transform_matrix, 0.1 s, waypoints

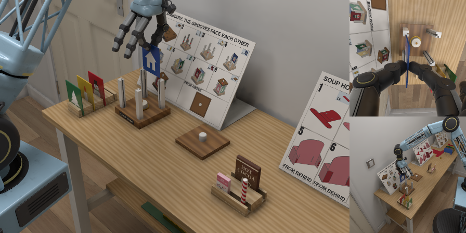R 726 71 249, -6 1 -100, -97 23 6, 0, tips 0 -13 176, 30 113 166, 0 10 178, -30 113 165. Camera -317 -746 875, 68 47 -57, 57 -82 -1
matrix: -0.235 -0.970 -0.056 0.726 -0.972 0.234 0.009 0.071 0.005 0.057 -0.998 0.249; gripper: 0.000; thumb: 0.000 -0.013 0.176; index: 0.030 0.113 0.166; middle: 0.000 0.010 0.178; ring: -0.030 0.113 0.165

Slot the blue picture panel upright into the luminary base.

matrix: -0.227 -0.973 -0.052 0.727 -0.974 0.226 0.009 0.070 0.004 0.053 -0.999 0.238; thumb: 0.000 -0.011 0.175; middle: 0.000 0.006 0.177; ring: -0.030 0.113 0.166
